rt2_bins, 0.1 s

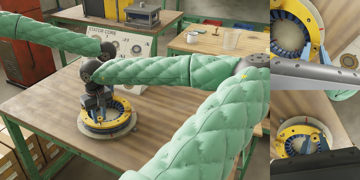R 596 82 91, 0 0 -100, -88 48 0, 25. L 777 143 80, 0 1 -100, 97 25 0, 27. Base. Camera 50 -356 677, 74 38 -56, 43 -90 -3

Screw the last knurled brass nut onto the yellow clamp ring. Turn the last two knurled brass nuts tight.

0 128 128 126 128 128 128 217 128 128 128 128 128 128 217 128 128 128
